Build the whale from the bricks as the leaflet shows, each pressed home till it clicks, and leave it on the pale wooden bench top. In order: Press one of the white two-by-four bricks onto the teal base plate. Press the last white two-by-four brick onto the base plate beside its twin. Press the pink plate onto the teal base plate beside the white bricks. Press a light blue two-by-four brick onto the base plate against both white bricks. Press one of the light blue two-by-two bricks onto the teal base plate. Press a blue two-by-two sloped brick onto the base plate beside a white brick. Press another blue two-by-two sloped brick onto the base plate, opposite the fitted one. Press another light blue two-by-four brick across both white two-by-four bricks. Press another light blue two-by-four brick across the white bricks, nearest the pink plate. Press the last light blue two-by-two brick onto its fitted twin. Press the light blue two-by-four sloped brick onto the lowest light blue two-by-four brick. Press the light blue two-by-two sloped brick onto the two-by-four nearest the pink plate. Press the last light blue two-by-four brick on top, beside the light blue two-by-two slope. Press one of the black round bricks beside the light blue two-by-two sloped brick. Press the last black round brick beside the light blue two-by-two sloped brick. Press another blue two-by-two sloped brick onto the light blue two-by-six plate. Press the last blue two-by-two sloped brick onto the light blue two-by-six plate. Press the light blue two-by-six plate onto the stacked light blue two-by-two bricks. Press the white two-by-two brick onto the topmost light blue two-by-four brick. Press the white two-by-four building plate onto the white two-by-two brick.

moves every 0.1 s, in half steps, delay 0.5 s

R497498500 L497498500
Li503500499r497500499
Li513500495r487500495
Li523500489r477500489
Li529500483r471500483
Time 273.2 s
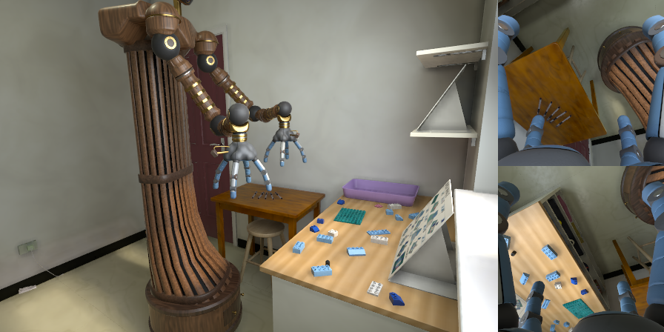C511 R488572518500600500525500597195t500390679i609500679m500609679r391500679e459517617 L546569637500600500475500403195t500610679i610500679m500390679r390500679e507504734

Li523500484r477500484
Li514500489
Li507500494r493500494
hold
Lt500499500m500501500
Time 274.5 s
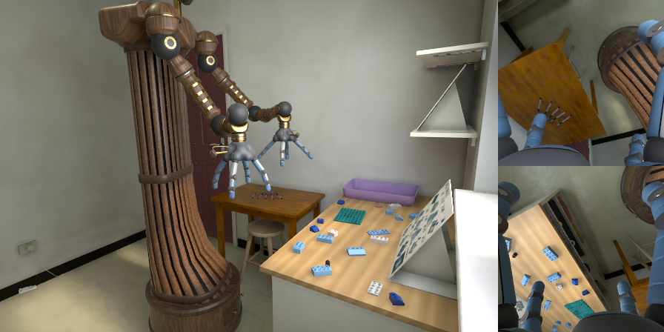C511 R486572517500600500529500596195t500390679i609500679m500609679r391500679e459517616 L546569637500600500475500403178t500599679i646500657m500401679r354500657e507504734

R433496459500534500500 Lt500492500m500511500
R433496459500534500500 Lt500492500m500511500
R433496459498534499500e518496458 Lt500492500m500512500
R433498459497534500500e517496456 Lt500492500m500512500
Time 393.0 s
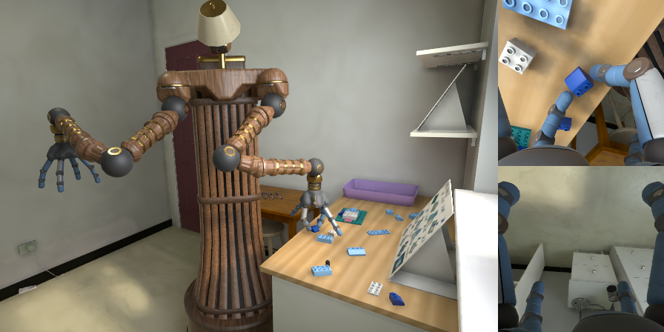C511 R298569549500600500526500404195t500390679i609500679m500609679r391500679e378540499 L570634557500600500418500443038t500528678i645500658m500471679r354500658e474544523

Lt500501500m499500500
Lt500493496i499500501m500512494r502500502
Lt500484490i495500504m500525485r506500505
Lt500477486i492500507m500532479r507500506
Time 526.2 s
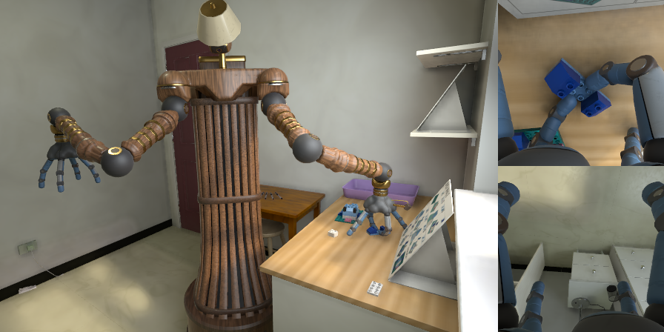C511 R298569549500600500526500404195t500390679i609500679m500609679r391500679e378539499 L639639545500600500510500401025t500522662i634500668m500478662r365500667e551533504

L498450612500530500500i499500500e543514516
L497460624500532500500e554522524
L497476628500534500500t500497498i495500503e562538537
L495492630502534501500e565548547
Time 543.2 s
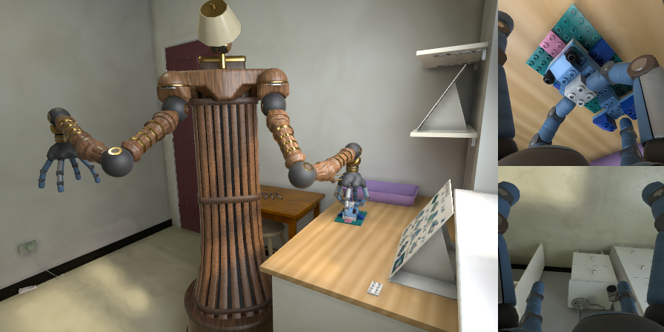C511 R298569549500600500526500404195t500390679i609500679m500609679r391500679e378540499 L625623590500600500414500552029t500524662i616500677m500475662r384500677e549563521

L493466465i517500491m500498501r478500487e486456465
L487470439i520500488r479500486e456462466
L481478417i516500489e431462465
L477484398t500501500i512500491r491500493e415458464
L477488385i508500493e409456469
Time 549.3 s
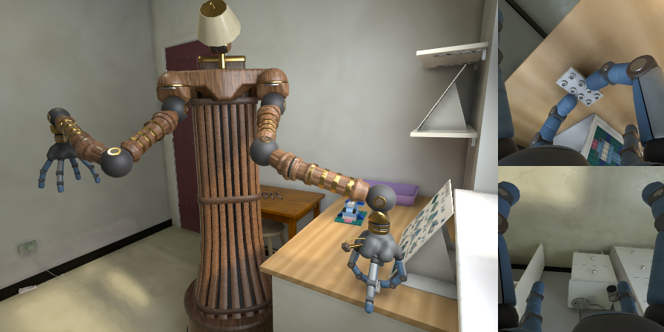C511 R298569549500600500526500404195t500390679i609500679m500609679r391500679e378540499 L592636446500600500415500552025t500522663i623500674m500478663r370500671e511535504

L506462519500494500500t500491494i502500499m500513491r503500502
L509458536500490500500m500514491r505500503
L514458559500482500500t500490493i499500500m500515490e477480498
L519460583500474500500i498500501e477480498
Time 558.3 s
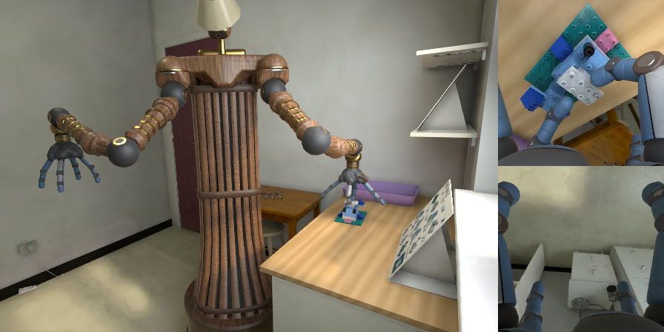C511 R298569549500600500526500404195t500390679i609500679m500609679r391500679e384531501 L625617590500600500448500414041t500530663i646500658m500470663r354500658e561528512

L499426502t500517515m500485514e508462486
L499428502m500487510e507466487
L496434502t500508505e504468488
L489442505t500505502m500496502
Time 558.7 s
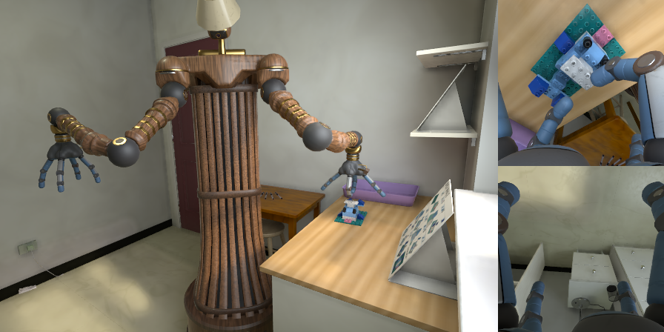C511 R298569549500600500526500404195t500390679i609500679m500609679r391500679e384531501 L625602590500600500449500414049t500534665i646500658m500465666r354500658e561523510

L471458509t500501500
L455476512t500499499
L441492514
L438504514
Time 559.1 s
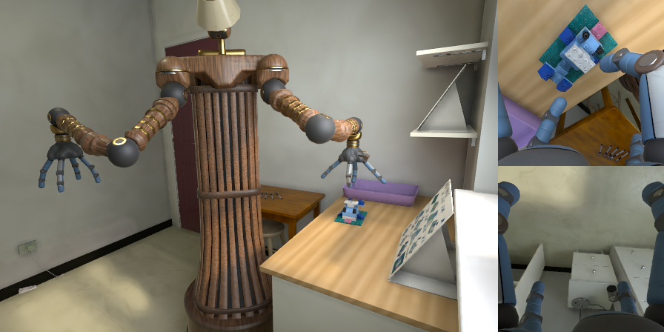C511 R298569549500600500526500404195t500390679i609500679m500609679r391500679e383531501 L624588590501600500449500414078t500549679i646500658m500451678r354500657e563516507

L453512511
L471512509
L488508506
hold
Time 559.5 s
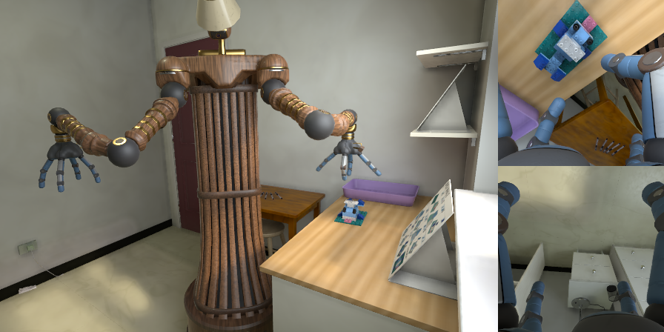C511 R298569549500600500526500404195t500390679i609500679m500609679r391500679e383531501 L615582592501600500449500414080t500550679i646500658m500450679r354500657e559514505

hold
hold
hold
hold
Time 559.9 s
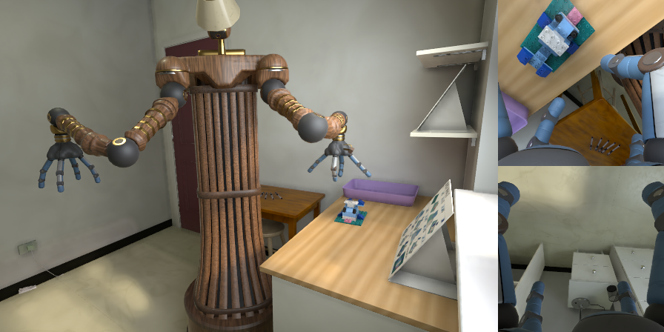C511 R298569549500600500526500404195t500390679i609500679m500609679r391500679e383531501 L607584594501600500449500414080t500550679i646500658m500450679r354500657e555516505

hold
hold
hold
hold
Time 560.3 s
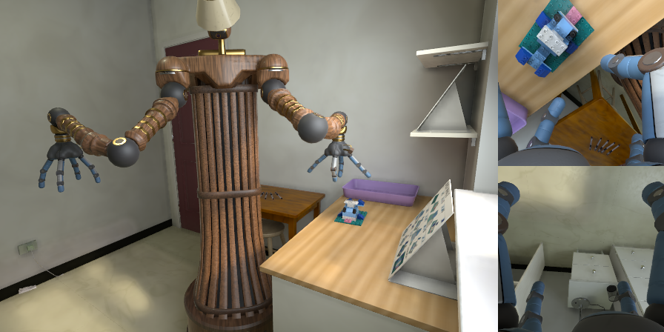C511 R298569549500600500526500404195t500390679i609500679m500609679r391500679e383531501 L607584594500600500449500414080t500550679i646500658m500450679r354500657e555516505

hold
hold
hold
hold
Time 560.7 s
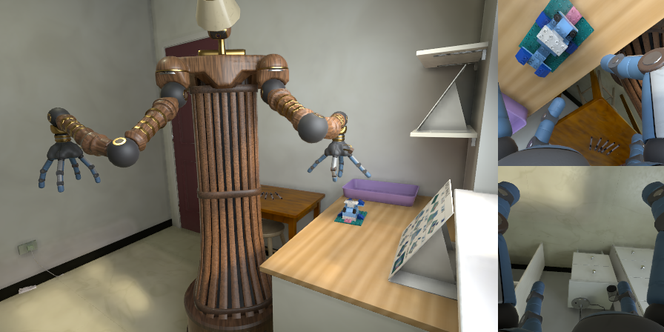C511 R298569549500600500526500404195t500390679i609500679m500609679r391500679e383531501 L607584594500600500449500414080t500550679i646500658m500450679r354500657e555516505

hold
hold
hold
hold
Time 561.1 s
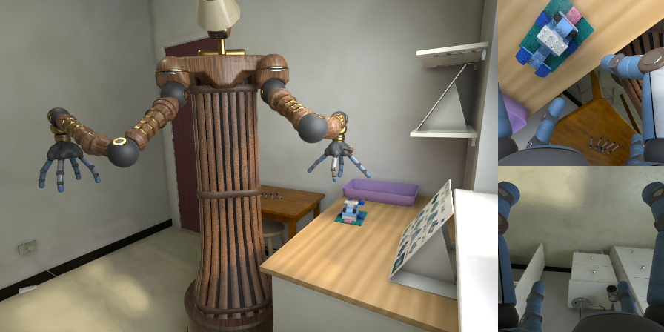C511 R298569549500600500526500404195t500390679i609500679m500609679r391500679e383531501 L607584594500600500449500414080t500550679i646500658m500450679r354500657e555516505

done
